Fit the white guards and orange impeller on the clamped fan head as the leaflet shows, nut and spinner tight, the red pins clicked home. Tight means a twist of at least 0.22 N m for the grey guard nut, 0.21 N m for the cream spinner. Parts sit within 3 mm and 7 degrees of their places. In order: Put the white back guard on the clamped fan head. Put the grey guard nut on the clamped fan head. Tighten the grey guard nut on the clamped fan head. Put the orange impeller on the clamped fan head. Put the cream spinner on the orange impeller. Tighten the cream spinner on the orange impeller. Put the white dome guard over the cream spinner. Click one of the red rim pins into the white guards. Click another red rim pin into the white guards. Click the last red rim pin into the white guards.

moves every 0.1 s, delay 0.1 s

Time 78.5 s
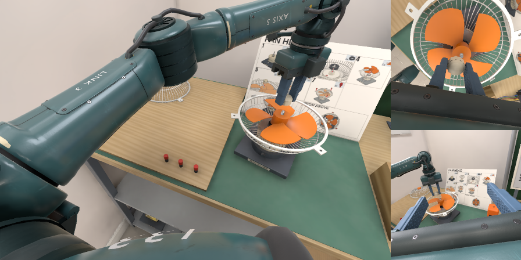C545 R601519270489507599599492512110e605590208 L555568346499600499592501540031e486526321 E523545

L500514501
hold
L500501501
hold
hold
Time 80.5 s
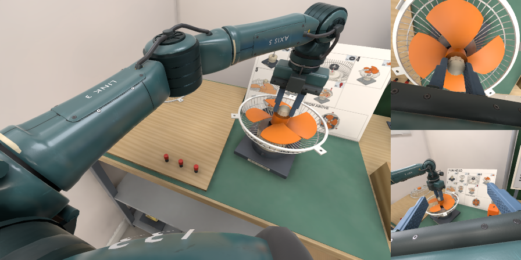C545 R601519270489507599599492512110e605590208 L556577347498600501580502440031e487530321 E523545

L501502500500552499500
L501502500500552499500
L501502500500552499500
L501502500500552499500
L501502500500553499500
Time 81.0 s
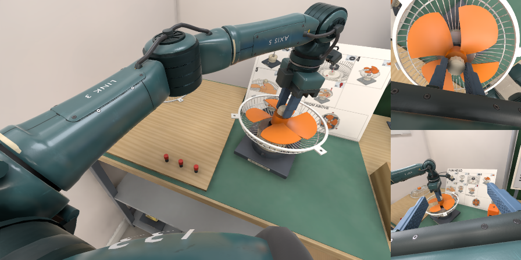C545 R601519270489507599599492512110e605590208 L556577347498600501498501400031e487530321 E523545

L501502500500552499500
L501502500500552499500
L501502499500553499500
L501502499500552499500
L501502499500553499500
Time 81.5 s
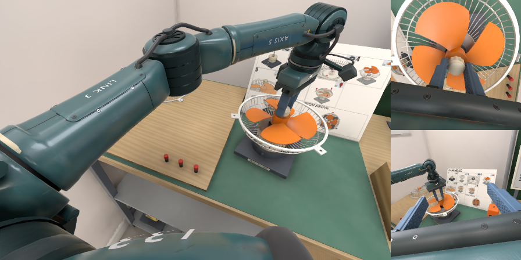C545 R601519270489507599599492512110e605590208 L556577347498600501418499443031e487530321 E523545

L500502499500553499500
L500502499500553499500
L500502499499553499500
L500502499499552499500
L500502499500553499500
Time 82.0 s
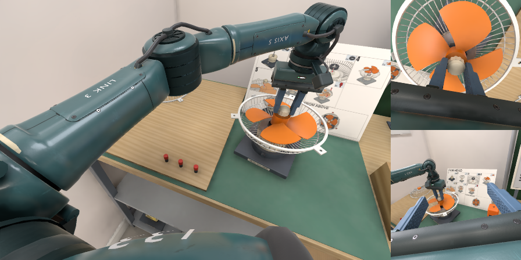C545 R601519270489507599599492512110e605590208 L556577347498600502406498535031e486530321 E523545

L500502499499549499500
L500502499499531500500
L500502499499512500500
hold
hold
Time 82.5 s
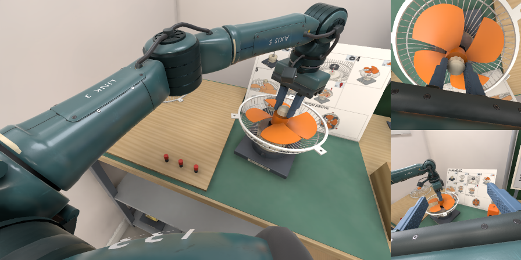C545 R601519270489507599599492512110e605590208 L556577347499600502447498585031e487530321 E523545

L499502499499500500510
L500502499499500500508
hold
L500500500
L500499500500497500500
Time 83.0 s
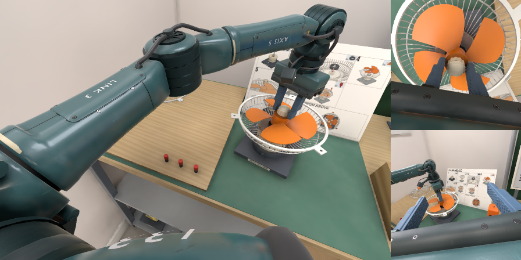C545 R601519270489507599599492512110e605590208 L556578347499600501448498585039e487530320 E523545

L500500500500478500500
L500500500500456500500
L500500500500446500500
L500500500500445500500
L500500500500445500500
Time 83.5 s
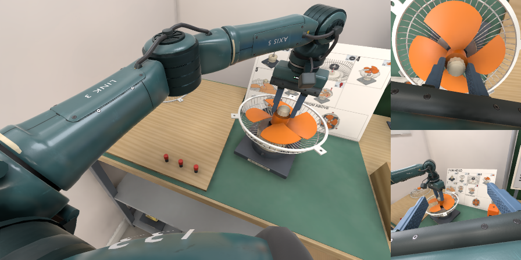C545 R601519270489507599599492512110e605590208 L556578347499600501412498547039e486530321 E523545

L500500500499444500500
L500500500499445500500
L500500500499444501500
L500500500500444501500
L500500500500445500500
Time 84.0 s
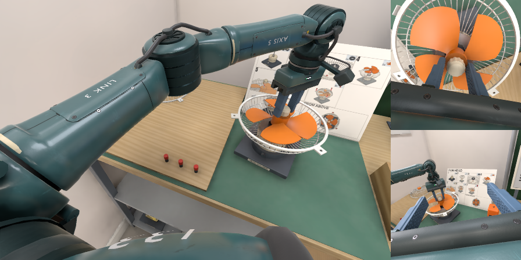C545 R601519270489507599599492512110e605590208 L556578347499600501414499449039e487530320 E523545

L500500500500444500500
L499500500500445500500
L500500500500445501500
L500500501500444501500e500503498
L500500500500445500500
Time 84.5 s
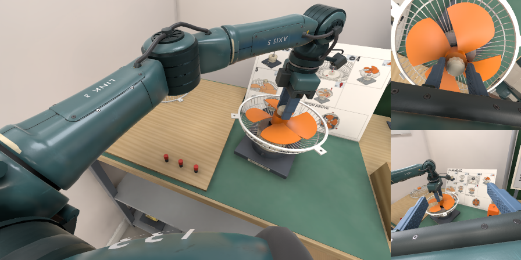C545 R601519270489507599599492512110e605590208 L556578347499600501500501400039e486530321 E523545

L500500500500445500500
L500499500500444500500
L500500500499444500500
L500500500499444500500
L500500500500444501500
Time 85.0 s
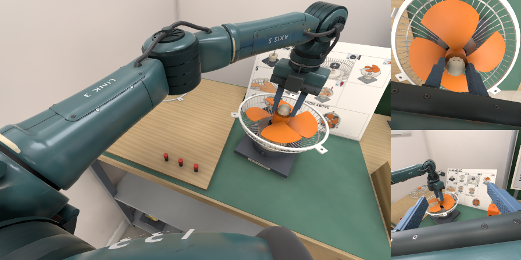C545 R601518270489507599599492512110e606589208 L556577347499600501585501448039e486529321 E523545

L500500500500445501500
L500500500500445500500
L500500500500444500500
L500500500500445501500
L500500500499445501500
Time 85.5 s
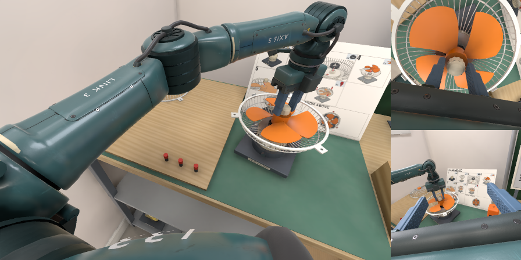C545 R601518270489507599599492512110e606589208 L556577347499600501589500547039e486529321 E523545

L500500500499444500500
L500500500500444500500
L500500500500448500500e499504501
L500500500500467500500
L500501500500488500500
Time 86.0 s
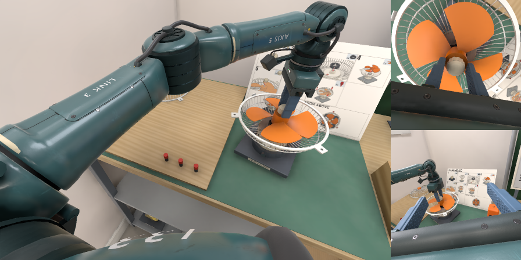C545 R601518270488507599599492512110e606590208 L556577347499600501508499600039e486530321 E523545

hold
L500500500500500500461
hold
hold
hold
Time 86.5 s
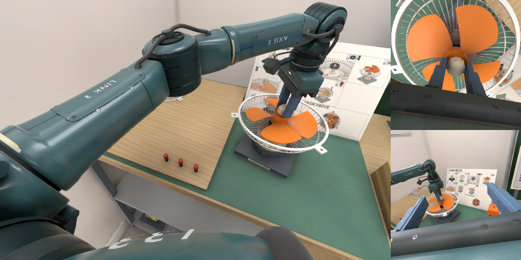C545 R601519270489507599599492512110e605590208 L556577347499600501497499600032e486530321 E523545

L500500500500504500500
L500500500500523500500
L500500500500544500500
L500500500500554500500
L500500500500555500500
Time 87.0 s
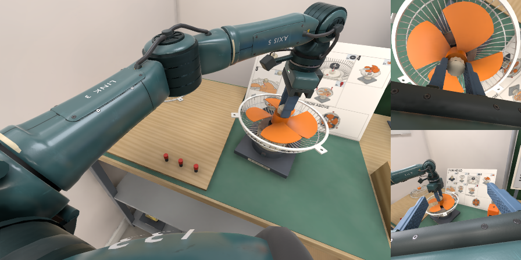C545 R601519270489507599599492512110e605590208 L556577347499600501530499595031e486530321 E523545

L500500500500555500500
L500500500500556499500
L500500500500556499500
L500500500500556499500
L500500500500556499500
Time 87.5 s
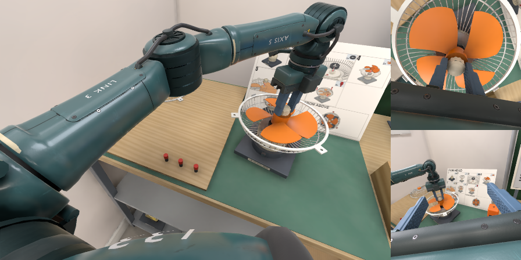C545 R601519270489507599599492512110e605590208 L556577347498600501597501525031e487530320 E523545

L500500500500555499500
L500500500500555499500
L500500500500556499500
L500500500500556499500
L500500500500555498500
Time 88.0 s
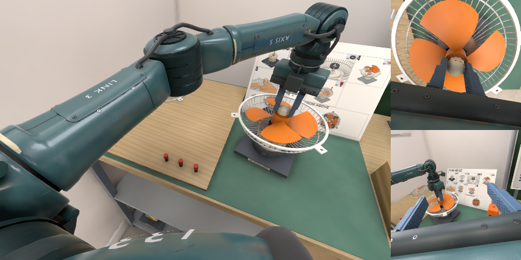C545 R601519270489507599599492512110e605590208 L556577347498600501571502429031e487530320 E523545

L500500500500555498500
L500500500499556499500
L500500500499556500500
L500500500500556499500
L500500500500555499500
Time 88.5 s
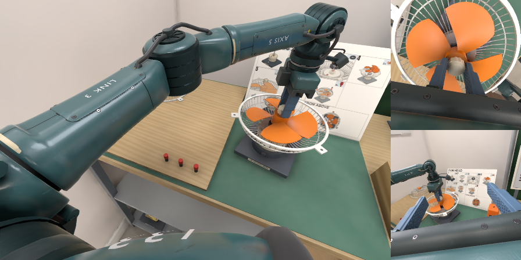C545 R601519270489507599599492512110e605590208 L556577347498600501475501403031e487530321 E523545

L500500500500555500500
L500500500500555500500
L500500500500555500500
L500500500500556500500
L500500500500556499500
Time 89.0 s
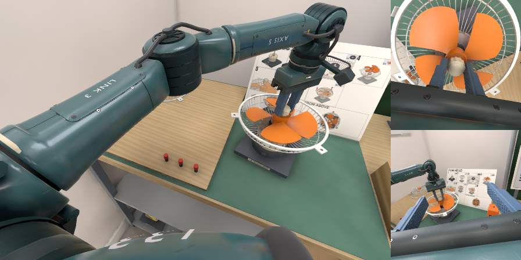C545 R601519270489507599599492512110e605590208 L556577347499600501405499470031e486530321 E523545

L500500500500556499500
L500500500500555499500
L500500500500556499500
L500500500500552499500
L500500500500533499500
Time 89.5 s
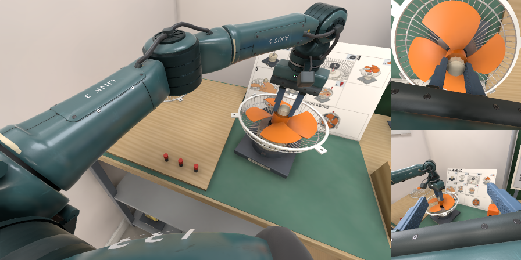C545 R601519270489507599599492512110e605590208 L556577347498600501425498566031e486530320 E523545

hold
hold
hold
L500500500500500499510
L500500500500500499508
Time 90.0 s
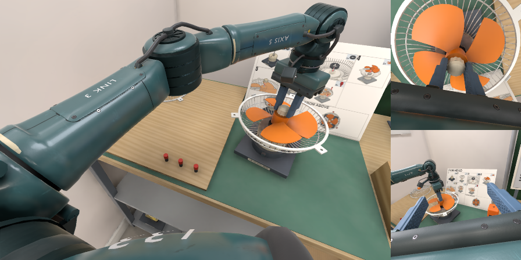C545 R601519270489507599599492512110e605590208 L556577347498600501447498585031e486530320 E523545

hold
L500500500499500500500
L500500500499488500500
L500500499500466500500
L500500500500450500500
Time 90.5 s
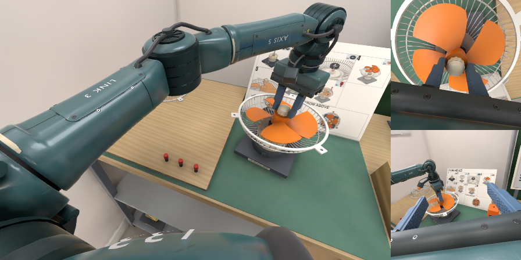C545 R601519270489507599599492512110e605590208 L556577347499600501437499577039e486530321 E523545

L500500500500445501500
L500500500500445501500
L500500500500444500500
L500500500500445500500
L500500500499445500500
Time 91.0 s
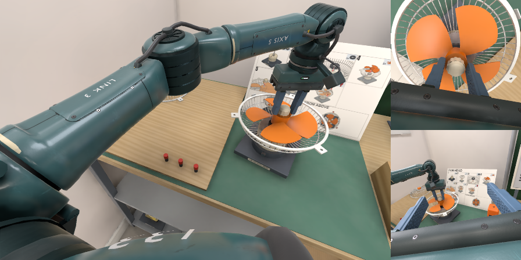C545 R601519270489507599599492512110e605590208 L556578347499600501401499487039e486530321 E523545

L501500500500445500500
L500500500500444500500
L500500500500445500500
L500500501500445500500
L500500500500444500500
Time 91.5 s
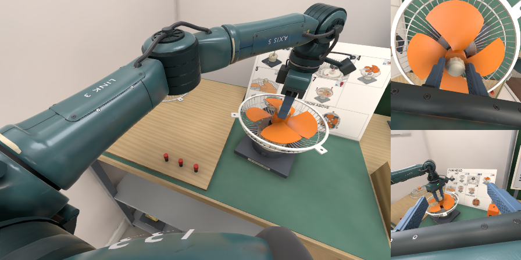C545 R601519270489507599599492512110e605590208 L556578347499600501459501409039e486530321 E523545

L500500500499444500500
L500500500499444501500
L500500500500444501500
L500500500500445500500
L500500500500445500500
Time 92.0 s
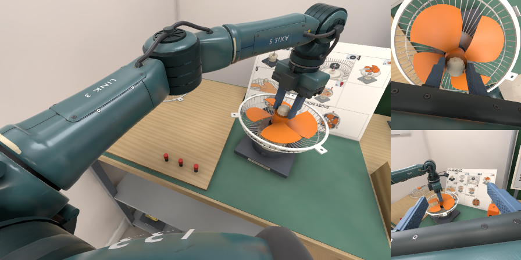C545 R601519270489507599599492512110e605590208 L556578347499600501557502418039e487529320 E523545

L500500500499444500500e499504500
L500500500500444501500
L499500500500444501500
L500500500500444500500
L500500500500444500500
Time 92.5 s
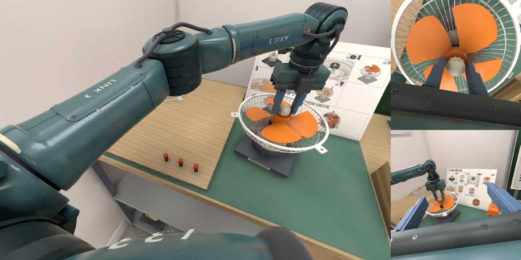C545 R601518270489507599599492512110e606589208 L556577347499600501600501507039e486530321 E523545

L500500500499444500500
L500500500499445500500
L500500500500444500500
L500500500500444501500
L500500500499444501500
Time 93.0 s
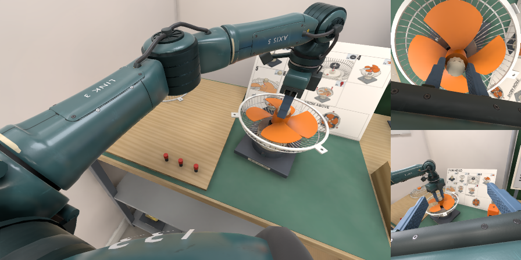C545 R601518270489507599599492512110e606589208 L556577347499600501546499589039e486530321 E523545

L500500499499456500500
L500500500500479500500
L500500500500494500500
hold
L500500500500500500461
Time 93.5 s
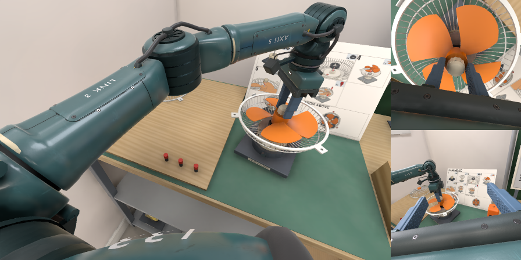C545 R601518270489507599599492512110e606589208 L556577347499600501497499600039e486530321 E523545

hold
hold
hold
hold
hold
L500500500500513500500
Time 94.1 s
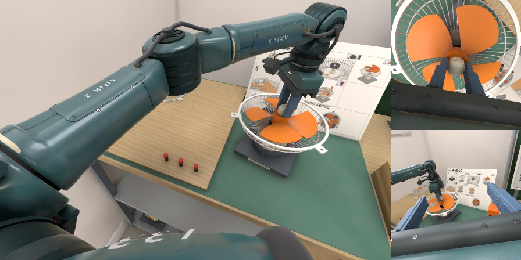C545 R601518270489507599599492512110e606589208 L556577347499600501497499600031e486530321 E523545

L500500500500535500500
L500500500500550500500
L500500500500555499500
L500500500500556499500
L500500500500556499500
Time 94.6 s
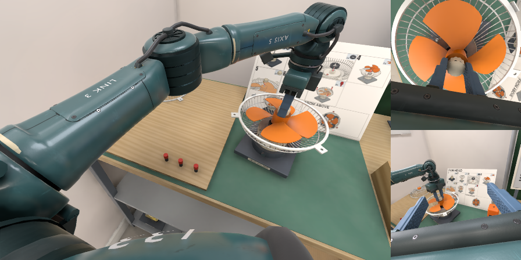C545 R601518270489507599599492512110e606589208 L556577347499600501565500576031e486530320 E523545

L500500500501556499500
L500500500501555499500
L500500500500556499500
L500500500500556499500
L500500500500555499500
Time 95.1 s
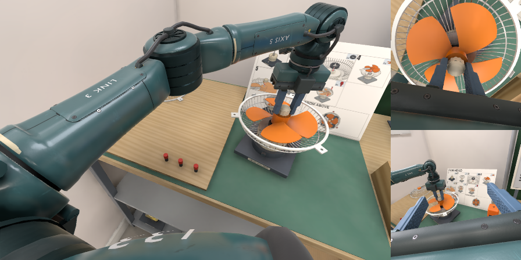C545 R601518270489507599599492512110e606589208 L556577347498600501599502483031e487530320 E523545

L500500500500555499500
L500500500500556499500
L500500500500556499500
L500500500499555499500
L500500500499556499500
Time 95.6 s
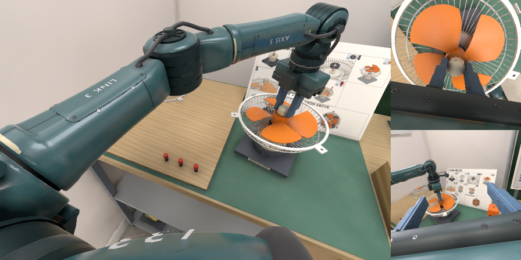C545 R601518270489507599599492512110e606589208 L556577347498600502537502407031e487529320 E523545

L500500500499556499500
L500500500499556499500
L500500500499555499500
L500500500499556499500
L500500500499555499500
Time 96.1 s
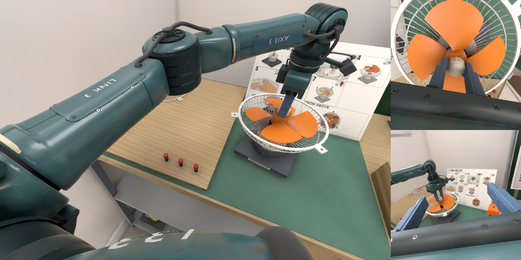C545 R601518270489507599599492512110e606589208 L556577347498600502440500420031e486530321 E523545

L500500500499556500500
L500500500500556500500
L500500500500556500500
L500500500500556500500
L500500500500556499500
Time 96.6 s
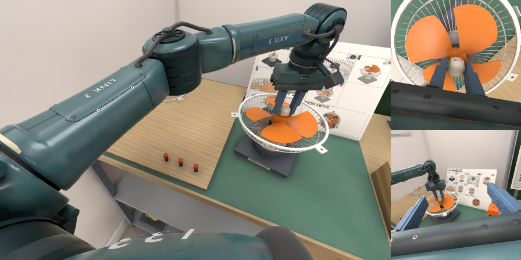C545 R601518270489507599599492512110e606589208 L556578347498600501401498511031e486530321 E523545

L500500500500555499500
L500500500500555499500
L500500500500543499500
L500500500500521499500
hold
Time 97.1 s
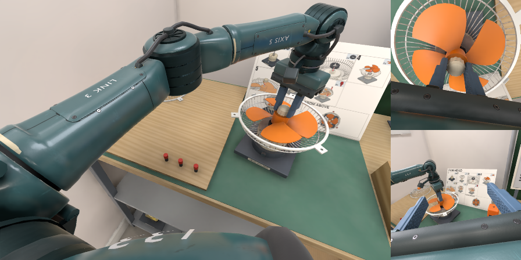C545 R601518270489507599599492512110e606589208 L556578347498600501446498584031e487530320 E523545

L500500500500501499500
hold
hold
L500500500500500499510
L500500500499500499508
hold
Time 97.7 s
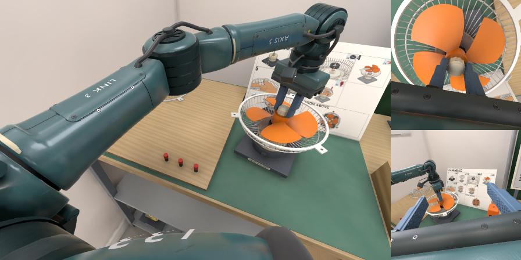C545 R601518270489507599599492512110e606589208 L556578347498600501448498585034e486530321 E523545

L500500500500500500500
L500500500500488500500
L500500500500466500500
L500500500500450500500
L500500500500445501500
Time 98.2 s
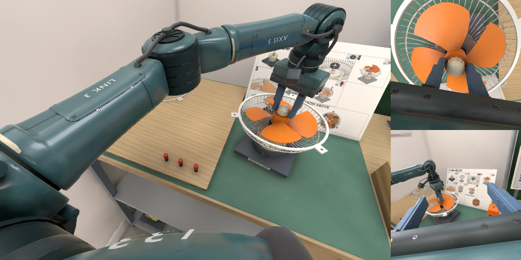C545 R601518270489507599599492512110e606589208 L556578347499600501430499571039e486530321 E523545

L500500500500444501500
L500500500500444500500
L500500500500444500500
L500500500499444500500
L500500500499444500500
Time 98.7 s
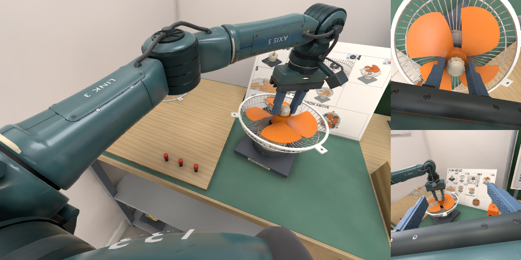C545 R601518270489507599599492512110e606589208 L556578347499600501403499477039e486529321 E523545

L500500500500445500500
L500500500500445501500
L500500500500444501500
L500500500500444500500
L500500500500444500500
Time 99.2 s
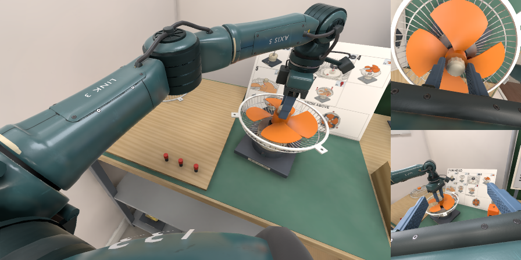C545 R601518270489507599599492512110e606589208 L556578347498600501469500405039e487529320 E523545

L500500500500444500500
L501500500500445500500e499504500
L500500500500445500500
L500500500499445500500
L500500500499444501500
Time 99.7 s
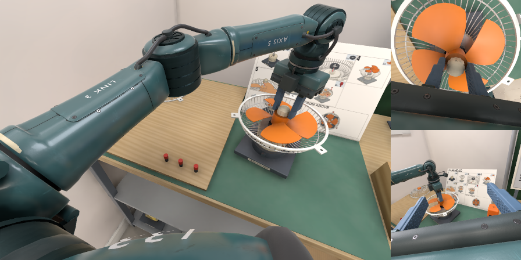C545 R601519270489507599599492512110e605590208 L556578347499600501566502425039e486531321 E523545

L500500500500444501500
L500500500500445501500
L500500500500445500500
L500500500500444500500
L500500500500444500500
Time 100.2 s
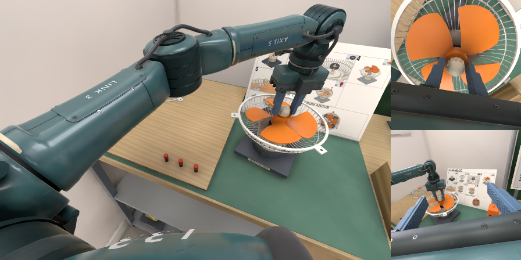C545 R601519270489507599599492512110e605590208 L556578347499600501599501517039e487530321 E523545

L500500500500444500500
L500500500499445501500
L500500500499445501500
L500500500500445500500
L500500500500457500500
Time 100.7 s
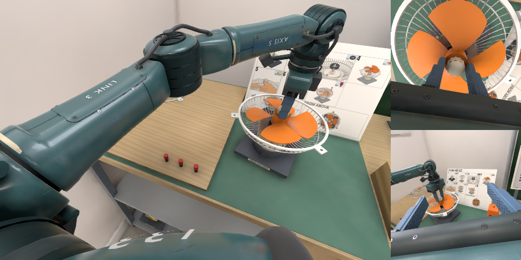C545 R601519270489507599599492512110e605590208 L556578347498600501536500593039e487530320 E523545

L499500500500479500500
hold
hold
L500500500500500500461
hold
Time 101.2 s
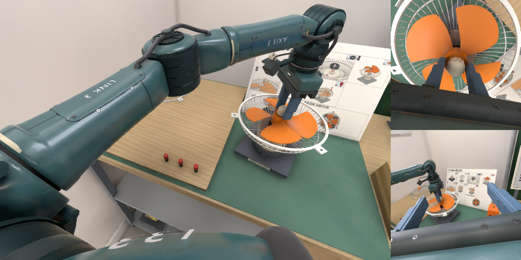C545 R601519270489507599599492512110e605590208 L556578347499600501497499600039e486530321 E523545

hold
hold
L500500500500513500500
L500500500500534500500
L500500500500549500500
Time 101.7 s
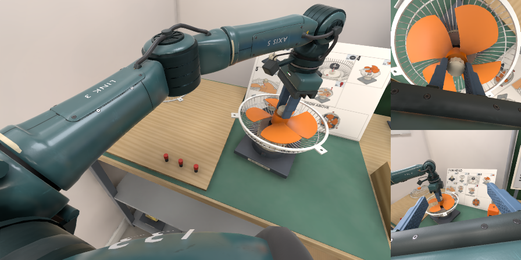C545 R601519270489507599599492512110e605590208 L556578347499600501504499600031e486530321 E523545

L500500500500554500500
L500500500500556500500
L500500500500556499500
L500500500500556499500
L500500500500556499500
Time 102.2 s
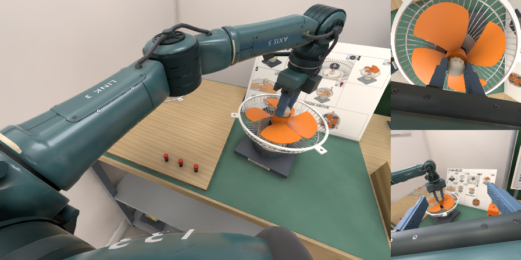C545 R601519270489507599599492512110e605590208 L556578347498600501585501553031e486530321 E523545

L500500500500555499500
L500500500500556499500
L500500500500556499500
L500500500500556499500
L500500500500555499500
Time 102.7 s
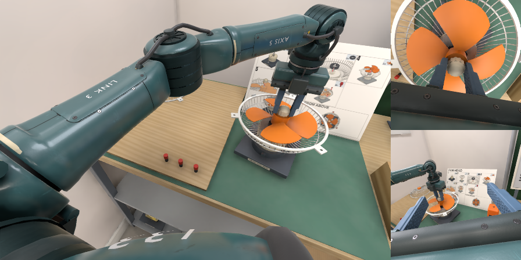C545 R601519270489507599599492512110e605590208 L556578347498600501589502454031e487530320 E523545

L500500500500556499500
L500500500500555498500
L500501500499556498500
L500501500499555499500
L500501500500555500500
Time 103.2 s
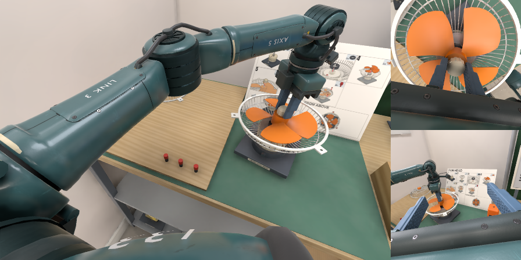C545 R601519270489507599599492512110e605590208 L556578347499600502507502400031e486530321 E523545

L500501500500556500500
L500501500500556500500
L500501500500556500500
L500501500500556500500
L500501500500555499500
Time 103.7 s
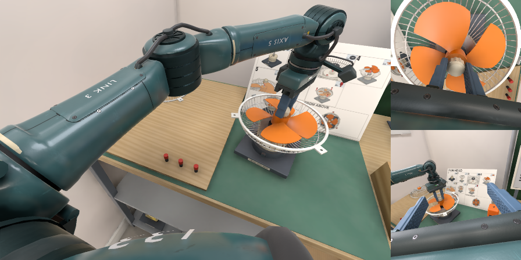C545 R601519270489507599599492512110e605590208 L556578347499600501418500443031e486530321 E523545

L500501500500556499500
L500501500500556499500
L500501500500556499500
L500501500500556499500
L500501500500556499500
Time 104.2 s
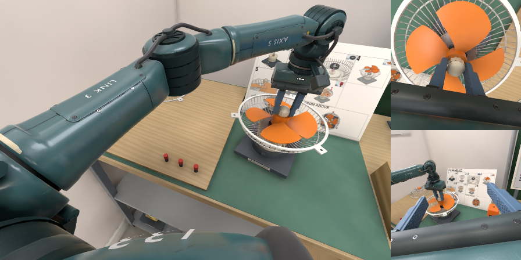C545 R601519270489507599599492512110e605590208 L556578347498600501408498540031e486530321 E523545

L500501500500544499500
L500501500500522499500
hold
hold
L500500500499500500510
